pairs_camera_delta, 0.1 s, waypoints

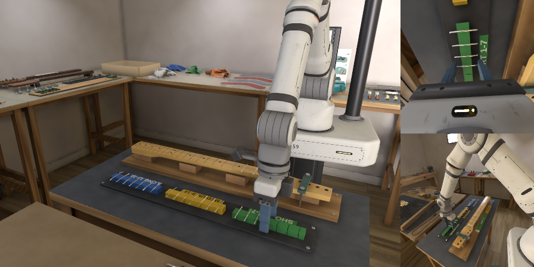R 158 200 694, 0 94 34, 47 -30 83, 50. Base. Camera 456, 0 -94 -35

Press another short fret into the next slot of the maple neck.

position x=-5 y=-31 z=+1 rotation rx=-0.1 ry=-0.4 rz=-0.5 grip=-10 | base forward=+0 left=+0 turn_left=+0.0
